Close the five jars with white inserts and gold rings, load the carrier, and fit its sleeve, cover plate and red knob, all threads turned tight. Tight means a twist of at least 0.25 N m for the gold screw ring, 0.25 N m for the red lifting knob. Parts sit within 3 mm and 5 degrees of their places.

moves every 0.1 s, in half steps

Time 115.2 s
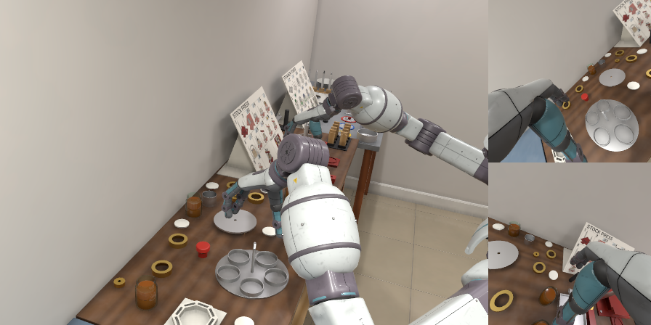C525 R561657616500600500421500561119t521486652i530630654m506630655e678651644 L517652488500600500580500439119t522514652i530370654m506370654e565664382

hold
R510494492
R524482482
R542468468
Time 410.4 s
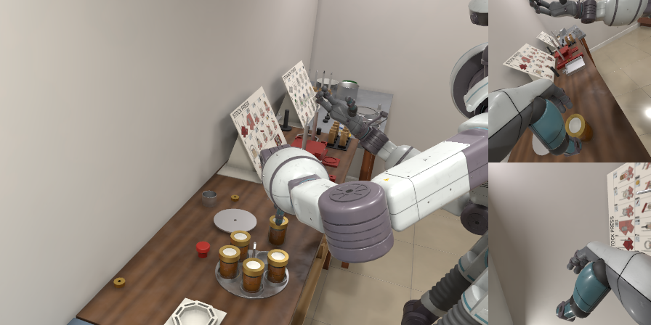C525 R587616637454429446424500565080t521507653i533608655m509608655e718695586 L540683552500600500487500401070t521487653i533397655m509397655e555604418

L500502500
hold
hold
hold
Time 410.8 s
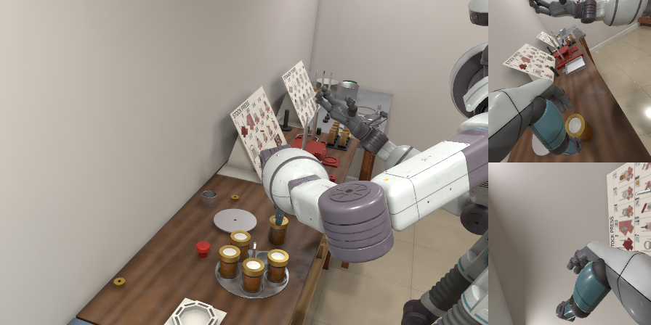C525 R587616637454429446424500565080t521507653i533608655m509608655e718695586 L540684552500600500487500401070t521487653i533397655m509397655e555604418

hold
L501516502
L502532503
L501540502
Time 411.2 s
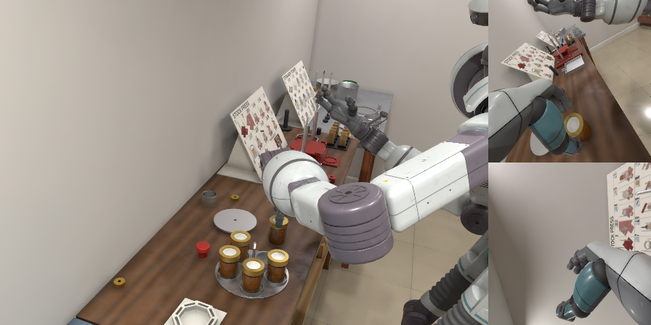C525 R587616637454429446424500565080t521507653i533608655m509608655e718695586 L541687552500600500487500401070t521487653i533397655m509397655e555606419

L498532501
L500518500
hold
L501500502
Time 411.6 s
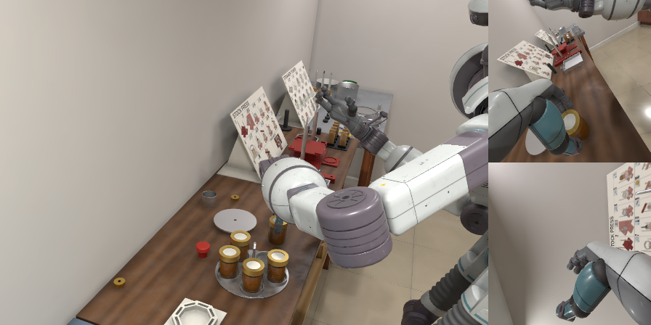C525 R587616637454429446424500565080t521507653i533608655m509608655e718695586 L541692552500600500487500401070t521487653i533397655m509397655e555608419

hold
Lt500498500i500501500m500502500
Lt500494500i500505500m500506500
Lt500491500i500508500m500509500
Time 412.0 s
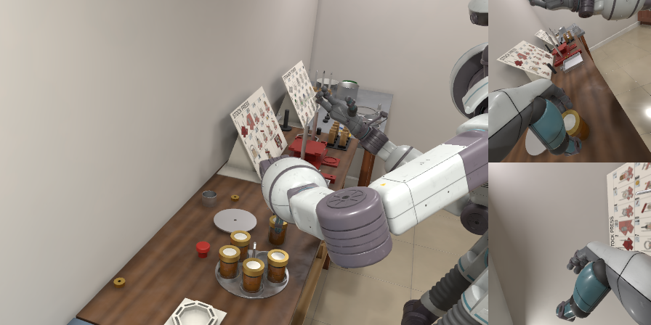C525 R587616637454429446424500565080t521507653i533608655m509608655e718695586 L541692552500600500487500401067t521486653i533398655m509399655e555608419

Lt500489500i500511500m500510500
Lt500489500i500511500m500511500
Lt500502500i500502500m500501500
Lt501493499i500502499m500504498
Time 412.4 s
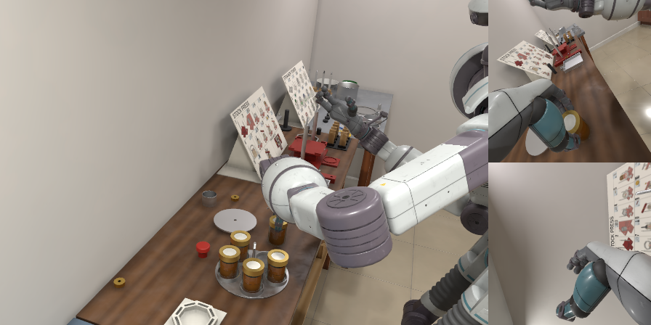C525 R587616637454429446424500565080t521507653i533608655m509608655e718695586 L541691552500600500487500401053t521480653i534407655m509406655e555608419

Lt501482497i499506499m500508497
L499496498t502474495i499511498m500512496
L500468500
L499440494t502474495i499513498m499515496e499468487
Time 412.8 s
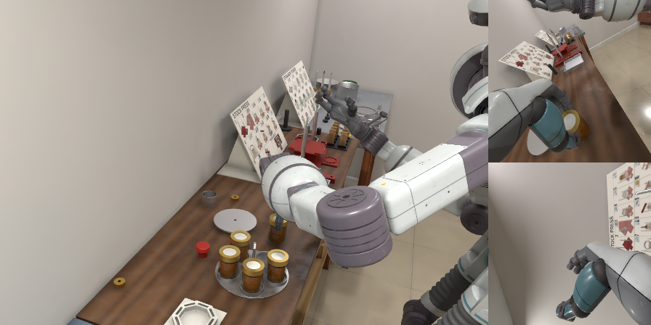C525 R587616637454429446424500565080t521507653i533608655m509608655e718695586 L541688552500600500487500401050t522477653i534407655m509407654e555608419

L488430461500510500500
L473442423500518500500
L461464393500526500500
L459484388499526498500
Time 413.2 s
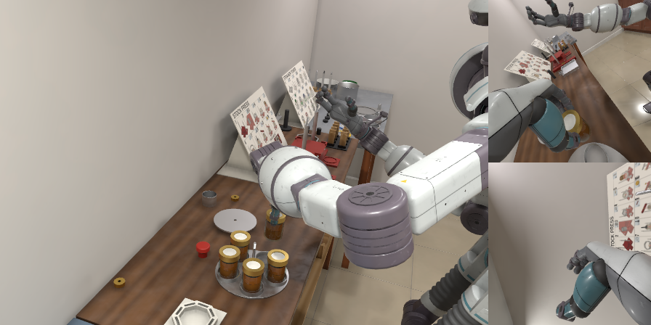C525 R588616637454429446424500565080t521507653i533608655m509608655e718695586 L535678536499600500473500404049t522477653i534408655m508407654e561600409

L468504413499520498500e529490461
L481514449499514498500e514494481
L491514475
L493510488
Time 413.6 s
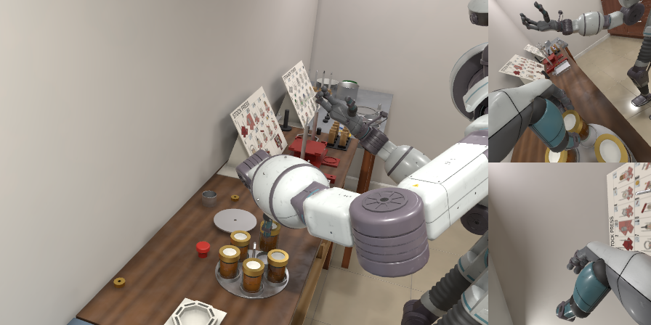C525 R587616637454429446424500565080t521507653i533608655m509608655e718695586 L531680526500600500466500406049t522477653i534408655m508408654e565599404

hold
L501500497500502500500
hold
hold
hold
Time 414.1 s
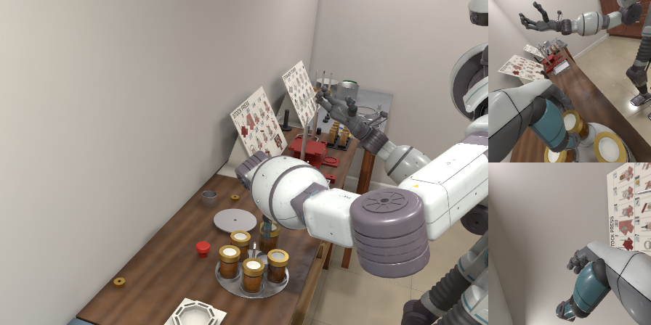C525 R587616637454429446424500565080t521507653i533608655m509608655e718695586 L531680525500600500465500406049t522477653i534408655m508408654e565599403

L499522498497500499500t501474494m500514496
L501542497
L501552497
L500542500
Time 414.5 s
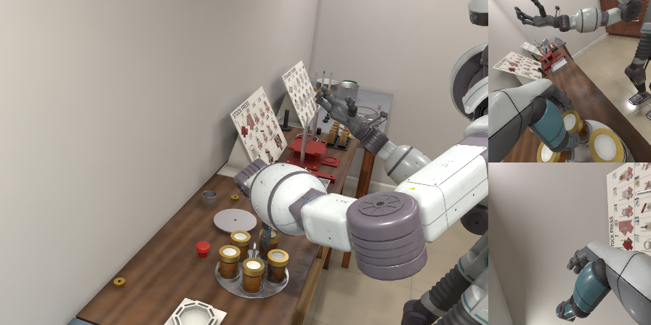C525 R587616637454429446424500565080t521507653i533608655m509608655e718695586 L531686525501600499465499406049t522477653i534408655m509407654e565602405

L500526500
hold
hold
hold
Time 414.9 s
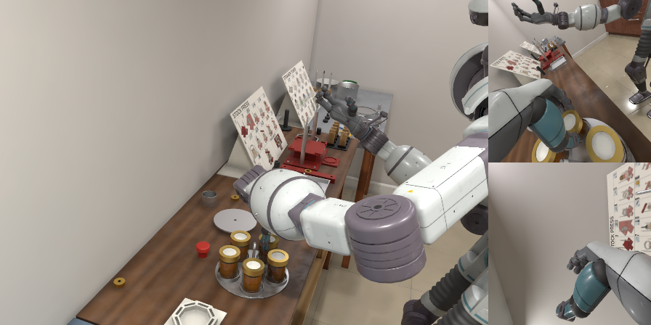C525 R587616637454429446424500565080t521507653i533608655m509608655e718695586 L531691525500600499465499406049t522477653i534408655m509407654e565604405

L500502500t500480496i499510498m500511497
Lt500493499i500503499m500504499
Lt500501500i500499500m500499500
hold
Li500499500m500499500
Lt500501500i500499500m500499500
Lt500502500i500497500m500497500
Lt500506500i500493500m500493500
Lt500508500i500491500m500491500
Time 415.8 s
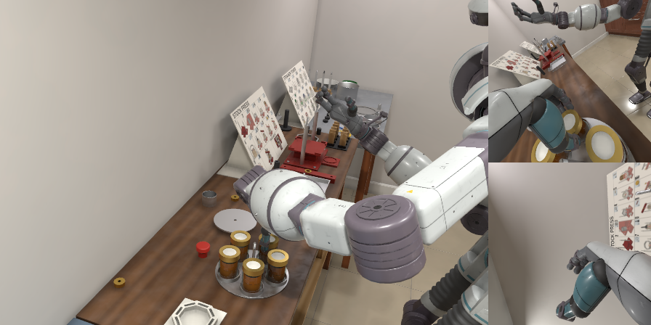C525 R587616637454429446424500565080t521507653i533608655m509608655e718695586 L531691525500600499465499406059t521482653i534403655m509402655e565604405

L500500500t500506500m500494500
hold
hold
L500494500
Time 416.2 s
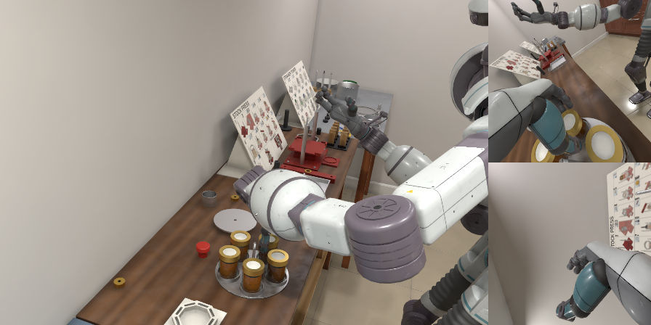C525 R587616637454429446424500565080t521507653i533608655m509608655e718695586 L531691525500600499465499406070t521487653i534396655m509397655e565604405

L500470504e497482499
L502444515
L507442558
L513464602499500498500
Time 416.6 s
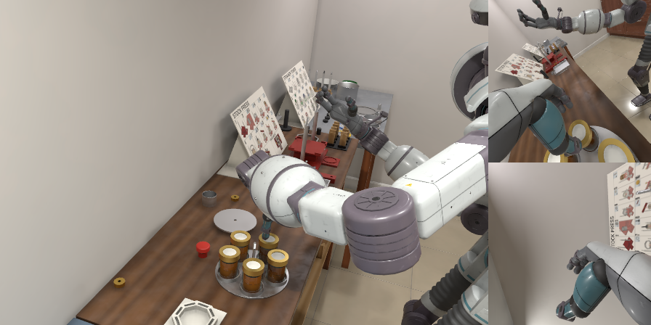C525 R588616637455429446424500565080t521507653i533608655m509608655e718695586 L532682529500600499465500406071t521488653i534396655m509397655e563601407

L514482632e437512592
L513492639e435510602
L517498637e443514607
L518498636e449516610
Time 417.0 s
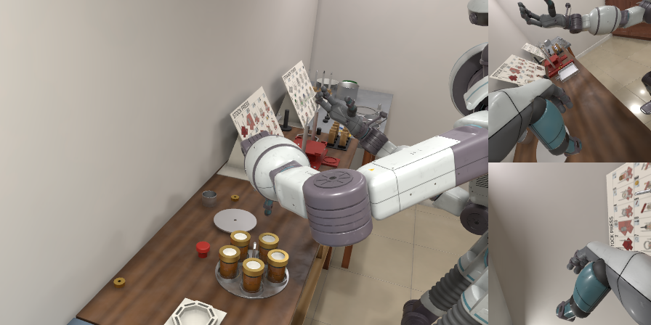C525 R587616637454429446424500565080t521507653i533608655m509608655e718695586 L535680561501600498465499406071t521487653i534396655m509397655e549604428

L517496634e456512614
L517498634e461512615
L517498637e467512619
L517498637504500503500e474510622
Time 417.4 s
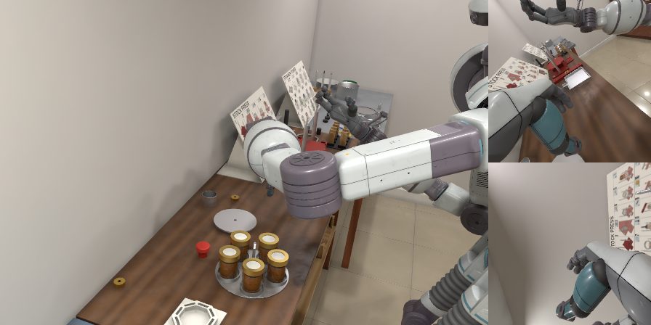C525 R587616637454429446424500565080t521507653i533608655m509608655e718695586 L538679589501600498465499406071t521487653i534396655m509397655e540606453

L517498637e481510623
L516496635e487508626
L516498635e494508629
L516498635e501506630
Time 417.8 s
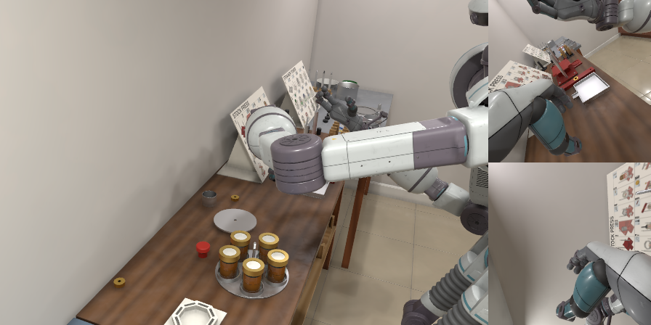C525 R587616637454429446424500565080t521507653i533608655m509608655e718695586 L541679613501600499465499406071t521487653i534396655m509397655e537608480

L517498637e510506629
L517498637e518504632
L516498635e526504630
L515500626e531504622
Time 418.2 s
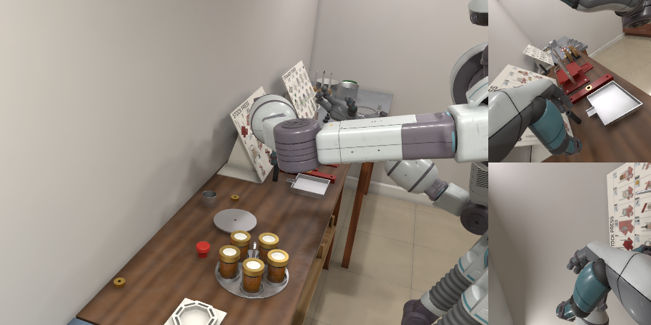C525 R587616637454429446424500565080t521507653i533608655m509608655e718695586 L545678645501600499465499406071t521487653i534396655m509397655e540609508

L510508593
L506516556
L500516525
L500510512
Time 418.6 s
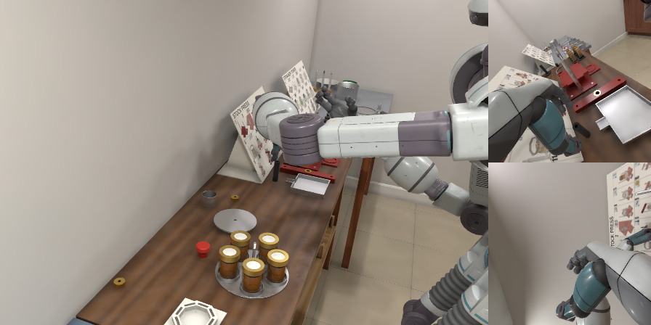C525 R587616637454429446424500565080t521507653i533608655m509608655e718695586 L546681656500600499465499406071t521487653i534396655m509396655e545611522

L498504505
hold
hold
hold
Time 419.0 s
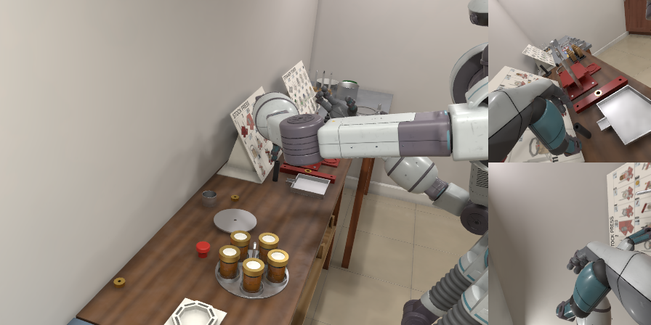C525 R587616637454429446424500565080t521507653i533608655m509608655e718695586 L546681657500600500465500406071t521487653i534396655m509396655e545611523

hold
hold
hold
L502512499t500495500i500504500m500504500
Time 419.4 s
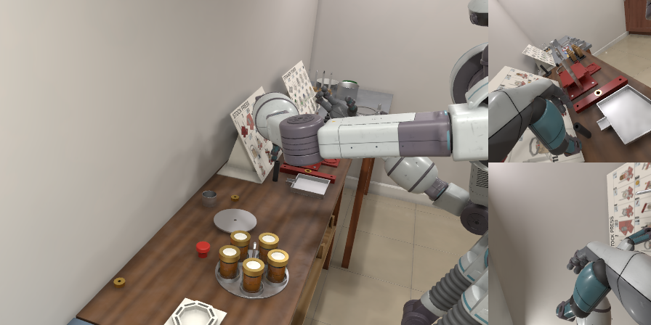C525 R587616637454429446424500565080t521507653i533608655m509608655e718695586 L546681657500600500465500406071t521487653i534396655m509396655e545611523

L503524496t500491500i500507500m500507500
L504534495t500488500i500510500m500510500
L501534497t500489500i500511500m500511500
L502532499t500499500i499501500m500501500e505512502
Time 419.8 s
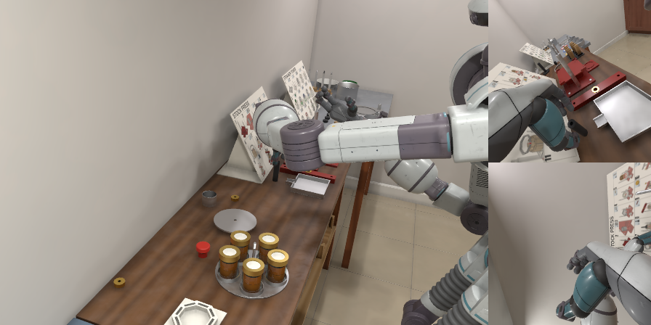C525 R587616637454429446424500565080t521507653i533608655m509608655e718695586 L546688656500600500465500406047t521475653i534408655m509408655e546615523

L500526500t501491499i499505500m500505499
Lt500501500i500502500m500502500
L500506500t500497500i500505500m500505500
Lt500494499i500504499m500504499
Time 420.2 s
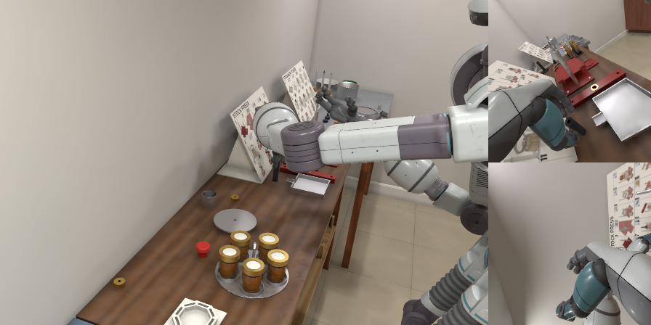C525 R587616637454429446424500565080t521507653i533608655m509608655e718695586 L546690656500600500465500406042t522473653i534411655m509411654e547616523

Lt499500500i500501500m500501500
Lt500498500i500501500m500501500
Lt500502501
Lt500497500i500504500m500504500
Lt500496500i500504500m500504500
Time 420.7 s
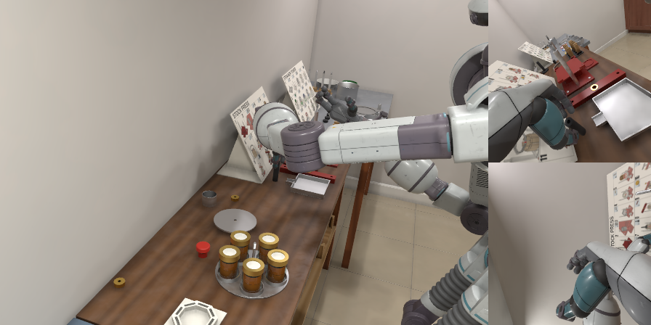C525 R587616637454429446424500565080t521507653i533608655m509608655e718695586 L546690656500600500465500406035t522470653i534414654m509414654e547616523

Lt500495500i500504500m500504500
Lt500496500i500504500m500504500
Lt500496500i500504500m500504500
Lt500496500i500504500m500504500
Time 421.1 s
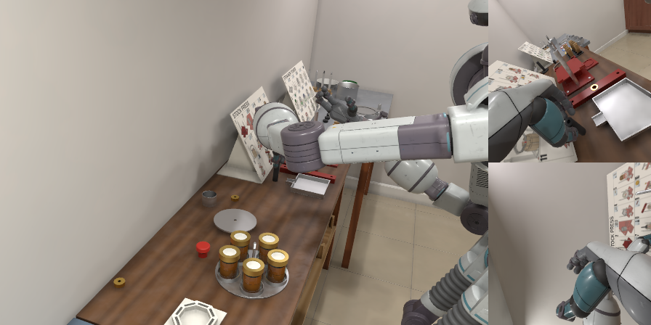C525 R587616637454429446424500565080t521507653i533608655m509608655e718695586 L546690656500600500465500406025t522465653i533419654m509419654e547616523

Lt500496500i500504500m501504500
Lt500496500i500504500m501504500
Lt500496500i500505500m500504500
Lt499496500i500505500m500505500
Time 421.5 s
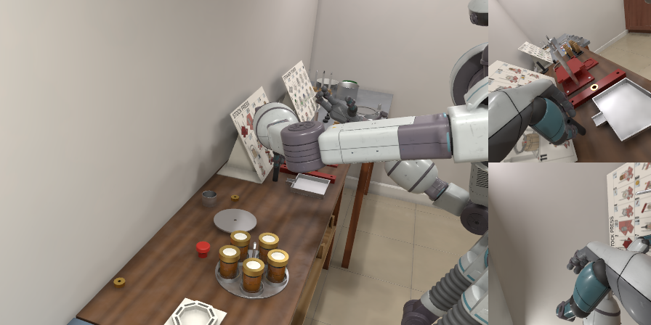C525 R587616637454429446424500565080t521507653i533608655m509608655e718695586 L546690656500600500465500406018t522461653i534423655m509423654e547616523

Lt499501500i500505500m499500500
Li500505500m500499500
Li500505500
Lt500496499i500501499m500501499
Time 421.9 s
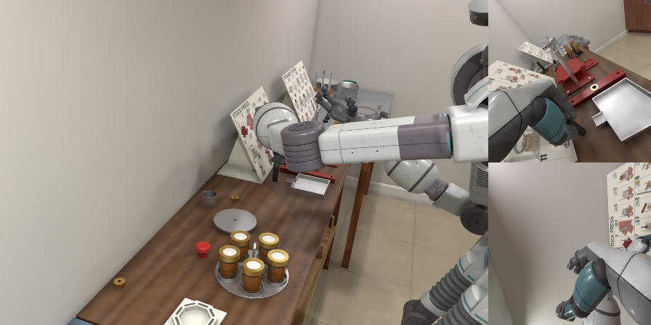C525 R587616637454429446424500565080t521507653i533608655m509608655e718695586 L546690656500600500465500406016t521462653i534430655m509423655e547616523

Lt501491498i499502499m500504499
Lt501490498m500505499
L498496497t501491498i499503499m500505499
L497480481500496500500t501490497i499505498m500506497
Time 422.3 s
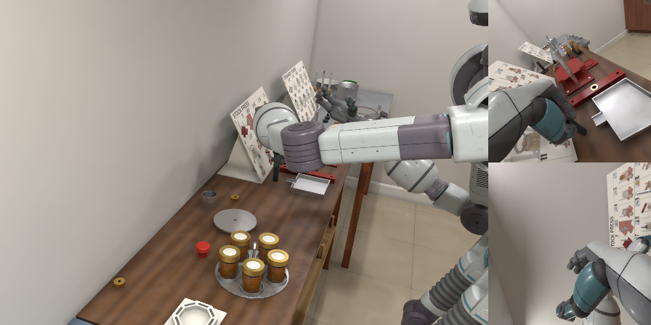C525 R587616637454429446424500565080t521507653i533608655m509608655e718695586 L546690656500600500465500406013t522459653i533429654m509423655e547616523

L491464459500492500500t501489497i499506498m499507497
L484458422500486500500t501488497e461466409
L477462389500480500500t501486496i499506498m499508497e457462377
L474468370500476500500t501485495i499507497e462464361
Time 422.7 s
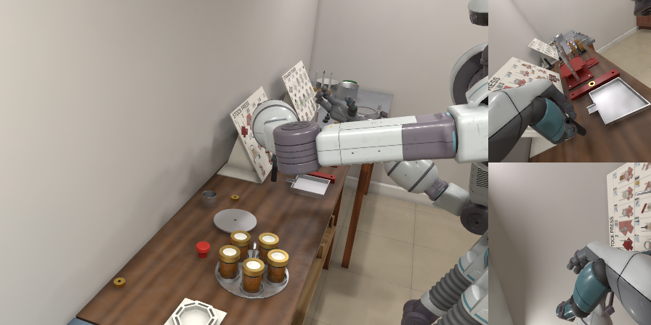C525 R587616637454429446424500565080t521507653i533608655m509608655e718695586 L543683642499600500474500403012t522459653i533430654m508424654e540609506

L473468369500476500500t501484495m500509496e472468358
L475472368499476498500e483470361
L476472369499476498500e491470363
L474470370499476498500e501472365
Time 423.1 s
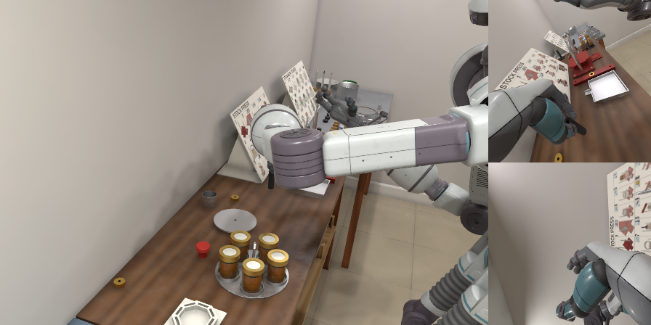C525 R587616637454429446424500565080t521507653i533608655m509608655e718695586 L538676614499600501491501400011t521458653i534430654m509424654e536603476

L475474368499476498500e509476367
L473470369499478498500e519474369
L473470369499478498500e527474371
L474470370497476499500e533474374
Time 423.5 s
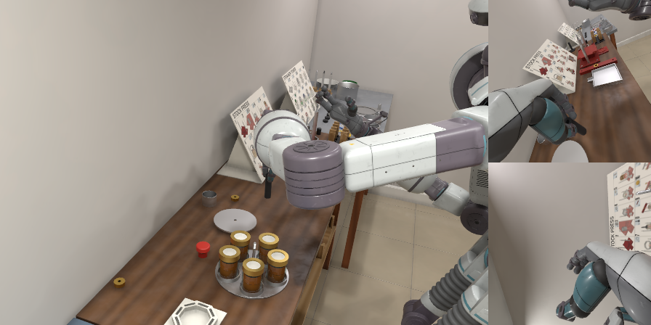C525 R587616637454429446424500565080t521507653i533608655m509608655e718695586 L533670587500600501508501400011t521458653i534430654m509424654e540598448

L476472369497476499500e541476377
L476472369499476498500e549476377
L473470369499476498500e556474382
L473474369497476499500e562476385
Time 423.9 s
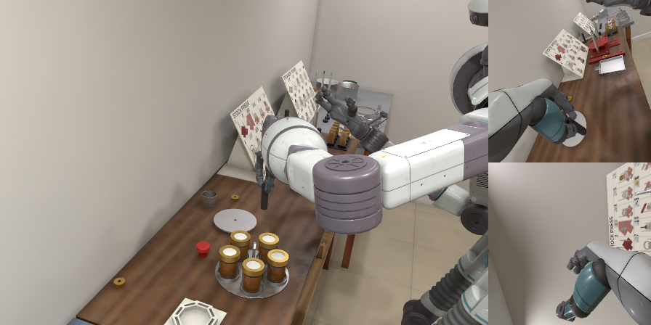C525 R587616637454429446424500565080t521507653i533608655m509608655e718695586 L528664556500600501528501404011t521458653i534430654m509424654e551593422

L474468370498476501500e570476391
L476474369497476499500e574474395
L474474370499476498500e578474402
L473472373500478500500e584476408
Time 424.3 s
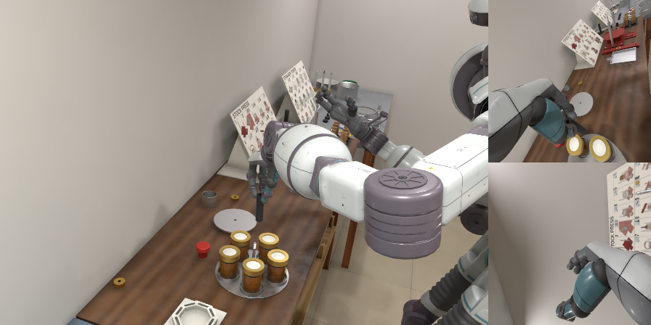C525 R587616637454429446424500565080t521507653i533608655m509608655e718695586 L523658529500600501544501410011t521458653i534430654m509424654e566588400

L476476378499478498500e582480420
L482488409497484499500
L490504444497490499500
L494510473498494501500
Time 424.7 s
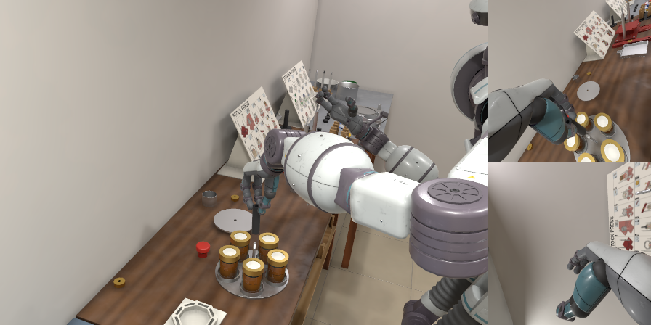C525 R588616637454429446424500565080t521507653i533608655m509608655e718695586 L520656512500600500553500415011t521458653i534430654m509424654e580585387

L496506489
L500502496t500485495i499505498
hold
hold
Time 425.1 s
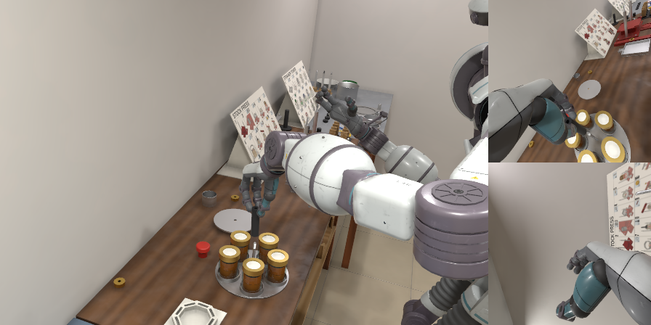C525 R587616637454429446424500565080t521507653i533608655m509608655e718695586 L520657511499600500554500416011t521458653i534430654m509424654e581585386

hold
hold
Lt500488496i499504499
Lt500490497i499503499m500507497
hold
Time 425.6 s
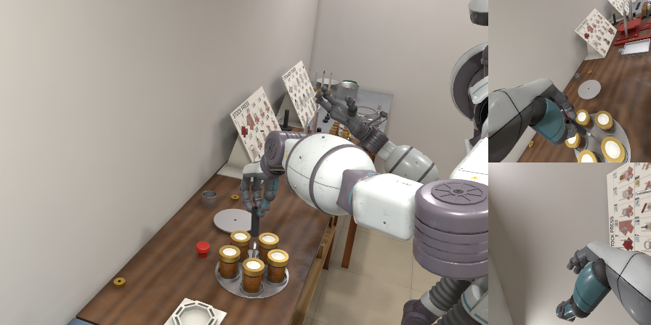C525 R587616637454429446424500565080t521507653i533608655m509608655e718695586 L520657511499600500554500416012t521459653i533430654m509424654e581585386

hold
L506512503500500504500
L514522504500500509500
L513528502499500507500t500489497m499508497
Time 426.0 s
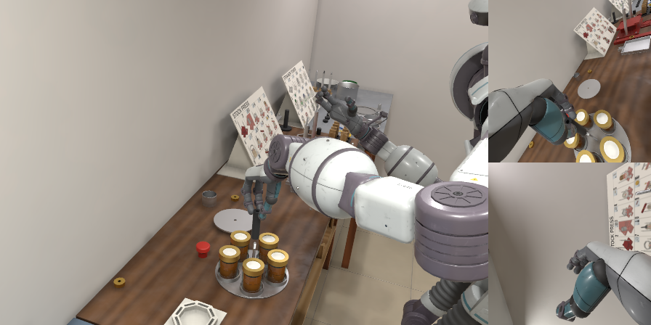C525 R587616637454429446424500565080t521507653i533608655m509608655e718695586 L521660512496600500554502416012t521459653i533430654m509424654e582586386

L505524502500500504500t500490497
L501516502
L500506500
hold
hold
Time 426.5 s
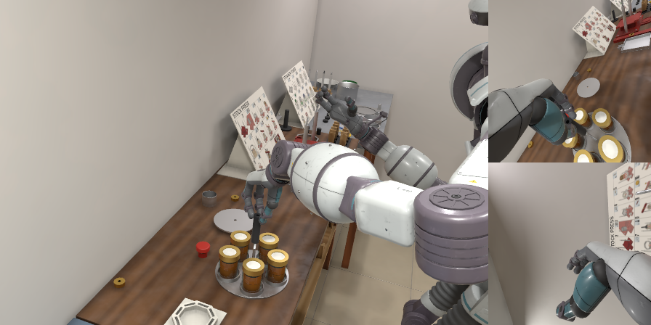C525 R587616637454429446424500565080t521507653i533608655m509608655e718695586 L521663512495600500554503416012t521459653i533430654m509424654e582587386

L500500500
L498504501
L498506501
L500508500
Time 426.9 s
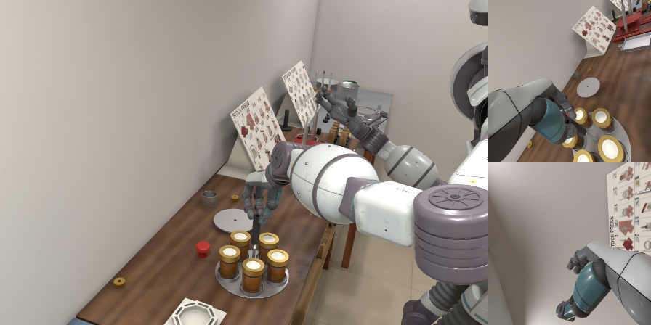C525 R587616637454429446424500565080t521507653i533608655m509608655e718695586 L521663512495600500554503416012t521459653i533430654m509424654e582587386

L500510500
L500512500
hold
hold
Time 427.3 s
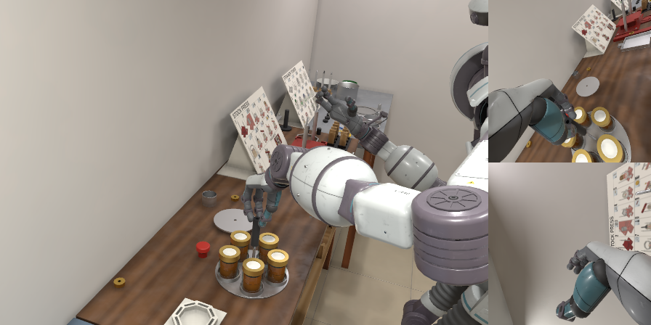C525 R587616637454429446424500565080t521507653i533608655m509608655e718695586 L521665512495600500554503416012t521459653i533430654m509424654e582587386

hold
L500518500
L500538500
L500552500
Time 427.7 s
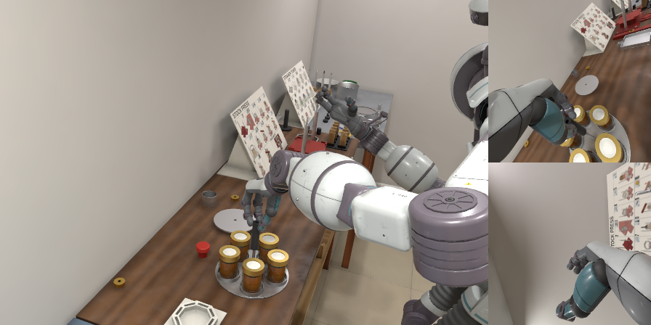C525 R588616637454429446424500565080t521507653i533608655m509608655e718695586 L521669512495600500554503416011t521459653i533430654m508425654e581589387

L500554500
L502564499t500488497m500508497e490514510
L500560500t500490498i500502500m500507497e490512510
L497552499t500488497i499503500m500508497
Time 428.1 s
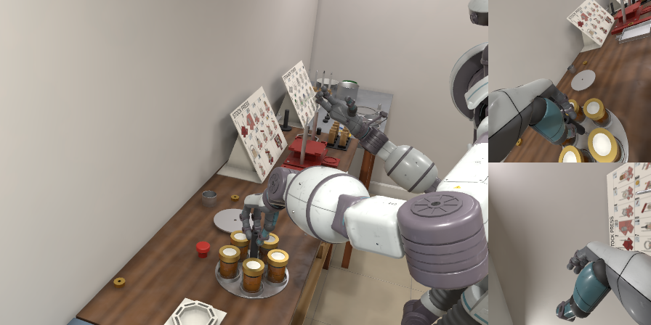C525 R587616637454429446424500565080t521507653i533608655m509608655e718695586 L521680512495600500553503416011t521459653i533430654m509425654e579591389

L502552499t500490497m500507497
L502542499i499503499
L500530500
L499518498
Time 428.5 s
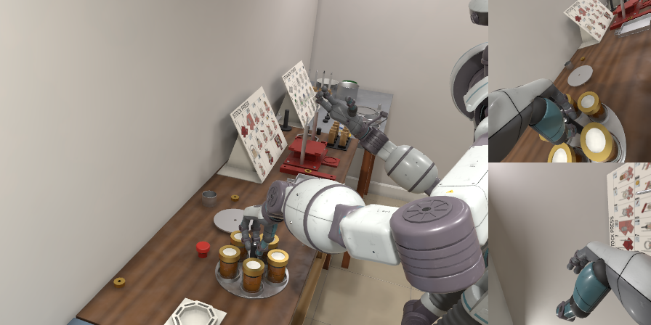C525 R587616637454429446424500565080t521507653i533608655m509608655e718695586 L521690512495600500554503416011t521459653i533430654m509425654e578595390

hold
hold
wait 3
L500500500
L500504500
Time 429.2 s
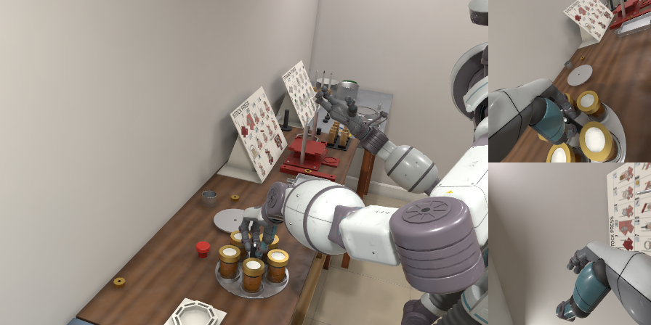C525 R587616637454429446424500565080t521507653i533608655m509608655e718695586 L521690512495600500554503416011t521459653i533430654m509425654e578595390

L500506500
L500508500
L500506500
L500504500
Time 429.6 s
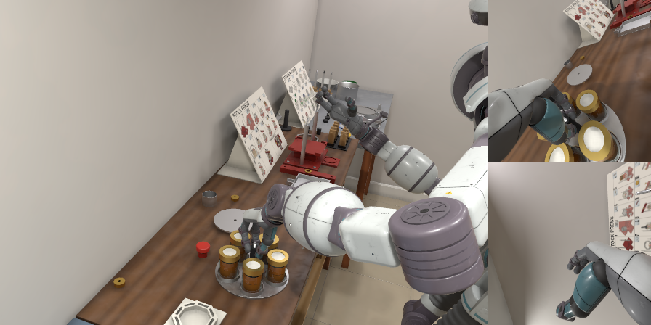C525 R587616637454429446424500565080t521507653i533608655m509608655e718695586 L521691512495600500554503416011t521459653i533430654m509425654e578595390

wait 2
Lt500495499i500501500m500504499
Lt500499500i500501500m500501500
Lt500501500i500499500m500499500
hold
Lt500501500i500498500m500498500
Lt500501500m500498500
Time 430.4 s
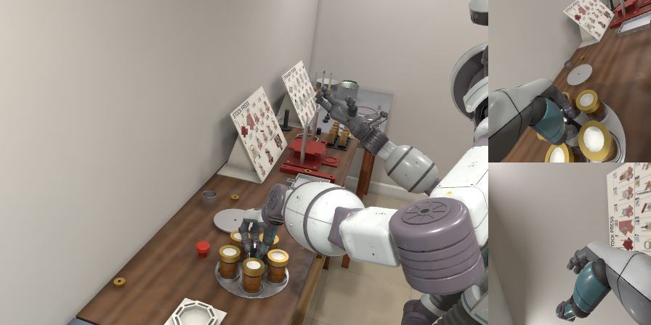C525 R587616637454429446424500565080t521507653i533608655m509608655e718695586 L521691512495600500554503416015t521461653i534428654m509424654e578595390

Lt500505500i500494500m500494500
Lt500507500i500488500m500490500
Lt501505500i500487500m500488501
Li500493500m501488501
